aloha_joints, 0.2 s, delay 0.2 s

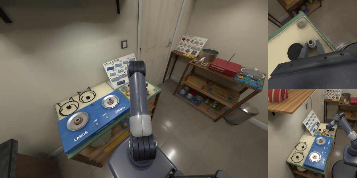R joints 35 60 81 -66 49 127, 400 -426 22, -26 -66 -71, -93 37 0, 28. Torso joints 521. Base. Camera 3 100 729, 54 -46 -71, -64 -76 0
[0.612, 1.052, 1.420, -1.147, 0.858, 2.217, 0.26, 0.521, 0.000, 0.000, 0.000]

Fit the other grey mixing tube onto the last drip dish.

[0.612, 1.037, 1.428, -1.133, 0.855, 2.205, 0.10, 0.521, 0.000, 0.000, 0.000]
